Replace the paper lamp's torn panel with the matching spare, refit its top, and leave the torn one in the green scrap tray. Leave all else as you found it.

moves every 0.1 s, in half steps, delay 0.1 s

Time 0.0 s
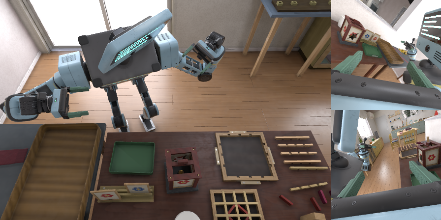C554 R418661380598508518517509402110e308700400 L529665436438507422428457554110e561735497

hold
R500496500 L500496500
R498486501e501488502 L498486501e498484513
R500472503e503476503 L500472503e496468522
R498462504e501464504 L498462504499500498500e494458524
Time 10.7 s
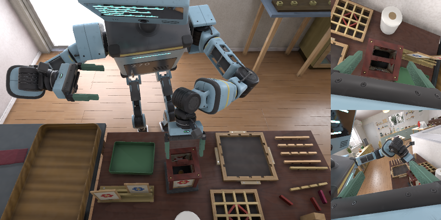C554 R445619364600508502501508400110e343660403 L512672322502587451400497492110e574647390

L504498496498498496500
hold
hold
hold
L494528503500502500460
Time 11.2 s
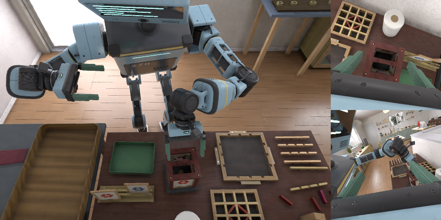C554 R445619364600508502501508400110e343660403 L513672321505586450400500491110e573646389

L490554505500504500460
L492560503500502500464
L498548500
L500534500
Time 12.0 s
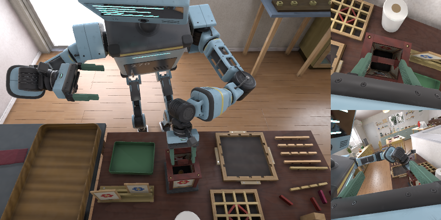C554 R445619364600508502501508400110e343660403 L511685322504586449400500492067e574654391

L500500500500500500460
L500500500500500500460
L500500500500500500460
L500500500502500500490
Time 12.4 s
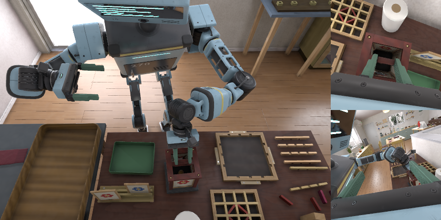C554 R445619364600508502501508400110e343660403 L511686322504586449400500492039e574654391

L500500500502500500490
L500500500500500500490
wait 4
L500496500
L500492500
L500486500
L500484502
L500486502
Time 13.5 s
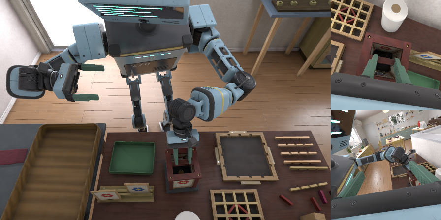C554 R446619364600508502501508400110e343660403 L511685322503586449400499492038e574654391

hold
hold
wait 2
L500498502
L500502502
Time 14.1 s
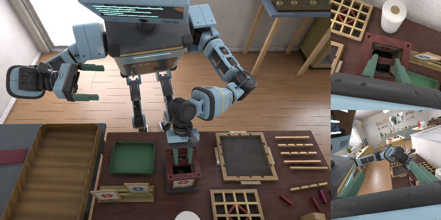C554 R445619364600508502501508400110e343660403 L511684321503586448400498492038e574653391

L500508502
L500508502
L500506502
L500506502502500500500
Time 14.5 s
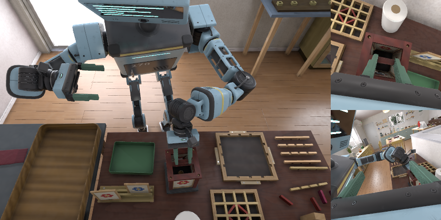C554 R445619364600508502501508400110e343660403 L511685321504586449400500492038e574654391

hold
hold
Re494488505
Re484466516
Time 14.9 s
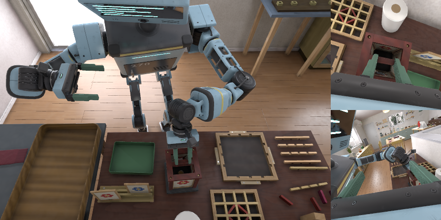C554 R445619364600508502501508400110e343660403 L511685321504586450400500492038e573654391

Re478450522
Re478448524
Re482450522
Re486458520
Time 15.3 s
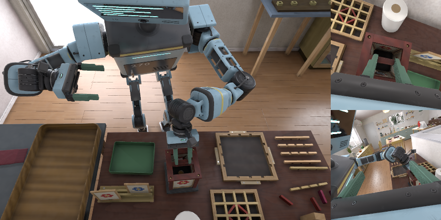C554 R445619364600508502501508400110e339652408 L511685321504586450400500492038e573654391

Re492460515
Re493466513
hold
R500500500e497482506 Le504502502
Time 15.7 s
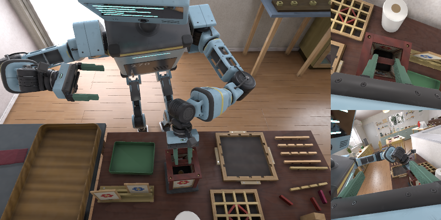C554 R445619364600508502501508400110e337643411 L511685321504586450400500492038e573653391

Re495482507
hold
Re498490504 Le502504502
hold
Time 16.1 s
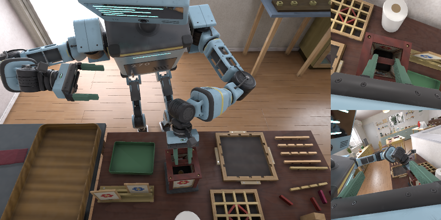C554 R445619365600508502501508400110e337640412 L511685321504586450400500492038e573653391

hold
hold
hold
R509514493500504502460
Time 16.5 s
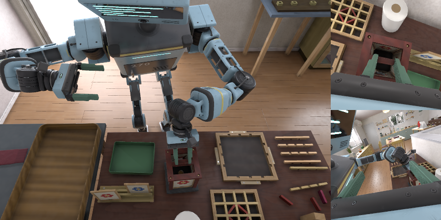C554 R445619364600508502501508400110e336639413 L511685321504586450400500492038e573653391

R523532486501508506500
R538556478501512512500
R549576469502518518500
R557588464502520520500e519518456
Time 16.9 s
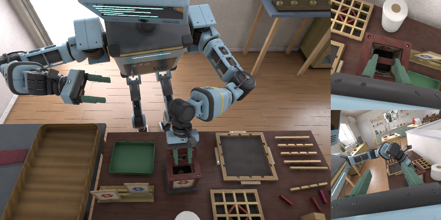C554 R451628361599514495494509401070e338641410 L511685322504586450400500492038e573653391

R557588464502520520500
R553584466502520518500
R549582467502520518500e525506453
R549582467502520518500
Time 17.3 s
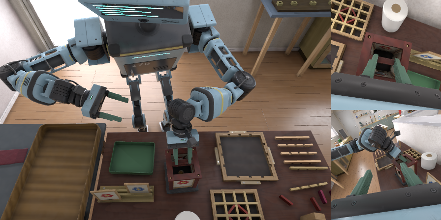C554 R463646354594527482479508403070e343645399 L511685321504586450400500492038e573653391

R549584467502518518500
R549588467504518516500
R549592467502518516500
R549592467502516516500
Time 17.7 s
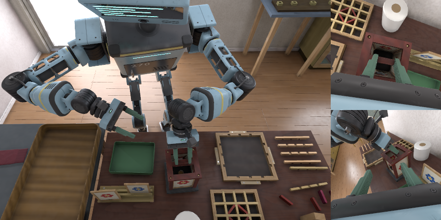C554 R474665347587539471465507406070e351649388 L511685322504586450400500492038e573653391

R547592467501514514500
R545594467501514512500e557556466
R543594469501514512500
R543596469501512510500
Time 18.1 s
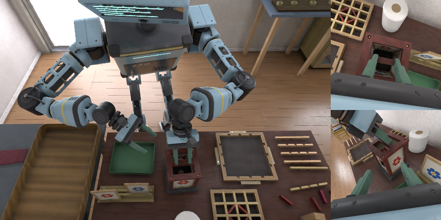C554 R484685340580548463455504411070e363661378 L511685322504586450400500492038e573653391

R543594471501510510500
R541594472501510510500e559554488
R541594472501510510500e559550492
R534578478499508508500e550542497
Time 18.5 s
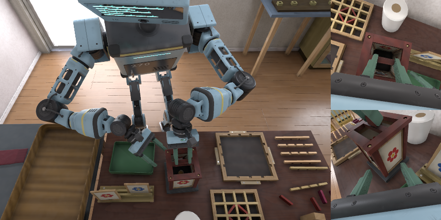C554 R493705333573554457449502414070e376673375 L511685322504586450400500492038e573653391

R525554485498506504500
R511528491500504502500
R504510498
hold
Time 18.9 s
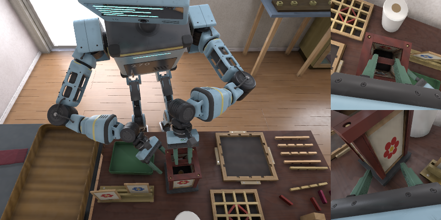C554 R498715331570556455445500416070e385681374 L511685322504586450400500492038e573653391

R500500500
hold
R504502498
R510506497
R518512496
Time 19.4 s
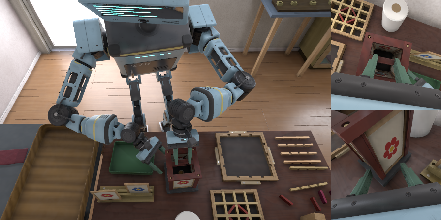C554 R499716330570556455445500416070e385681374 L511685322504586450400500492038e573653391

R526518495
R526520495
R516522496
R506524499
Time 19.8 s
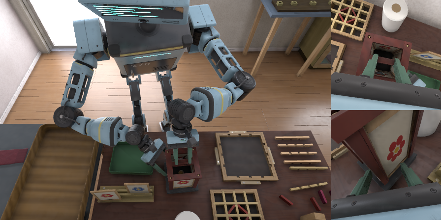C554 R503719329570556455445500416070e390683374 L511685322504586450400500492038e573653391

R500522500
R500518500
R500516500
R498518500
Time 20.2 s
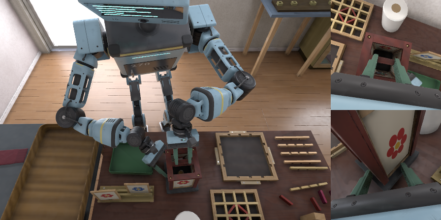C554 R504722329570555454446500416070e391685375 L511685322504586450400500492038e573653391

hold
hold
L500504500502500500500
L500504500504500498500
L500502500504500498500
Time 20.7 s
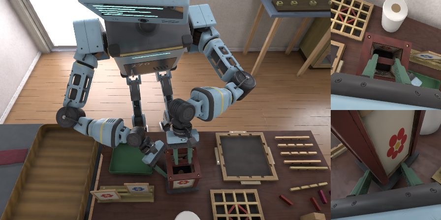C554 R504722329571554454446500416070e391686375 L511685322504586450400500493038e573653391

L500502500504500498500
L500498500
L500494500
L500486500502500498500
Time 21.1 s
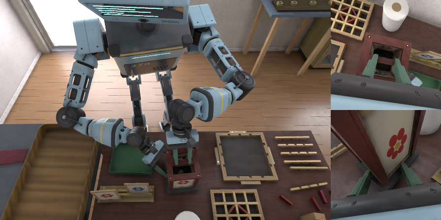C554 R504722329571554454446500416070e391686375 L511685322505587451400501492038e573653390

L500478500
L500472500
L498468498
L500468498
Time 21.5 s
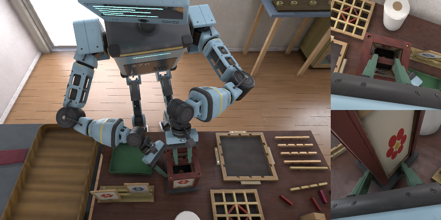C554 R504722329571554454446499416070e391686375 L511684322507589454400504492039e571651389

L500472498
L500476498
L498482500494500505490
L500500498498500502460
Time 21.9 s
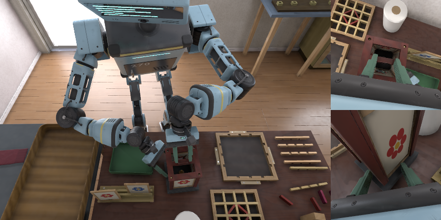C554 R504722329571554454446500416070e391686375 L511679322507588452400503492040e571649389

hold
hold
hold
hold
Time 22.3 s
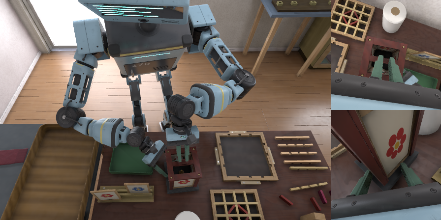C554 R504722329571554454446500416070e391686375 L511679322506587452400502492007e572650389

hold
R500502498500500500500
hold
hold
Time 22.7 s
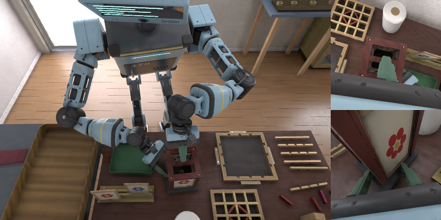C554 R504722329571553454446500416070e391686375 L511679322506587452400502492000e572650389

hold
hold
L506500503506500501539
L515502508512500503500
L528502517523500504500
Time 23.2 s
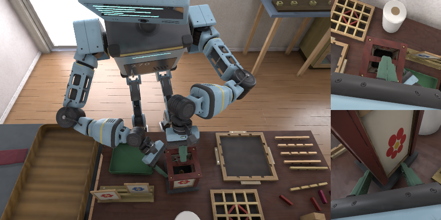C554 R504722329571553454446500416070e391686375 L512679322505588453400502492006e572650389

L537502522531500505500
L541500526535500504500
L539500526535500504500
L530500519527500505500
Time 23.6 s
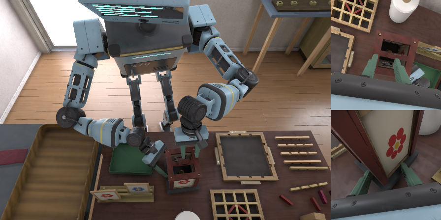C554 R504722329571554454446500416070e391686375 L518680325503595469400501492039e574648390

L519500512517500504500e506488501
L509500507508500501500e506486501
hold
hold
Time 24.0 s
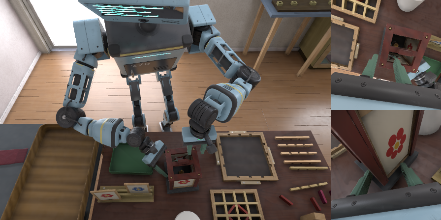C554 R504722329571554454446500416070e391686375 L524679329501599486400500492039e576646391

L500500498
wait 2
L502524502500498498500
L506546501500496498500
L506552501
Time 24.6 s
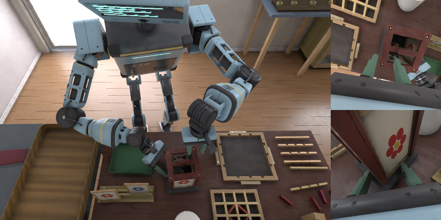C554 R504722329571554454446500416070e391686375 L524681330502599486400500492039e576647391

L502540500
L500528500
L500518500
L500510500
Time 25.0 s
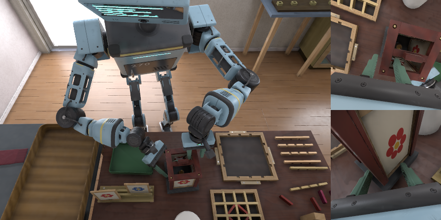C554 R504722329571554454446500416070e391686375 L524690330502599486400501491039e577651392

hold
hold
L500500500500500498461
hold
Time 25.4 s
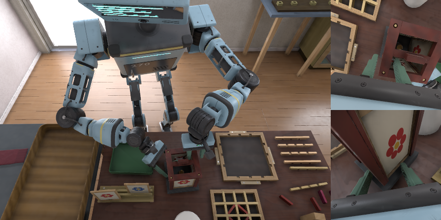C554 R504722329571554454446500416070e391686375 L524691330502599486400501491039e577652392

L500500500500500500500
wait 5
R500504500
R500508500
R500512500
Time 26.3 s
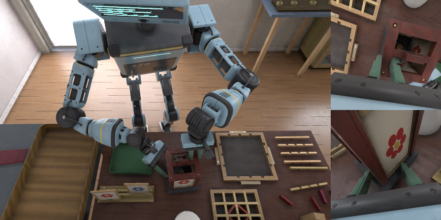C554 R504722329571553454446500416070e391686375 L524691330503599486400501491020e577652392

R500514498
R500516498
hold
hold
hold
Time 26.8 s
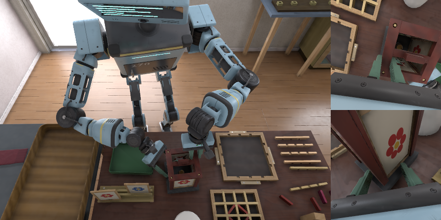C554 R504722329572552454446500416070e391687376 L524691330503599486400501491020e577652392

L500500498496500502500
L500502498494500505500
L500502498491500507500
L500502498491500507500
L500502498494500505500
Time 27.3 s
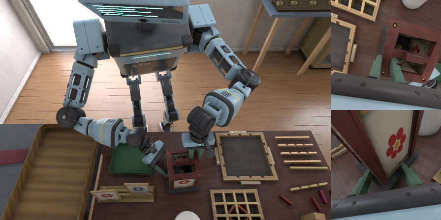C554 R504722329572552454446500416070e391687376 L524691330500599483400498491020e579653393

L500500498
L500496498
L500488498
L500480498
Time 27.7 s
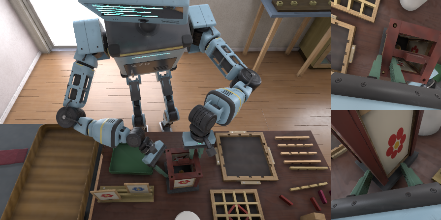C554 R504722329572552454446500416070e391687376 L524691330498598481400496491020e580653394

L500470500
R498516500 L500464502
L498464502
L498478500
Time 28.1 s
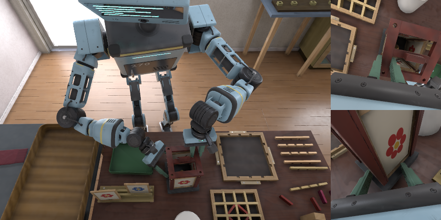C554 R505722329572552454446500416070e391687376 L524685330498598480401496491020e580651394

L500488498
L502492498
L500496498
hold
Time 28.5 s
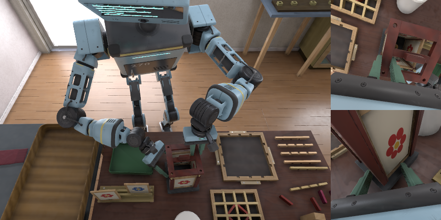C554 R505722329572552454446500416070e391687376 L524682330498598480400496491020e579649393

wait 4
L502502498
hold
hold
hold
R498508500 L516490500
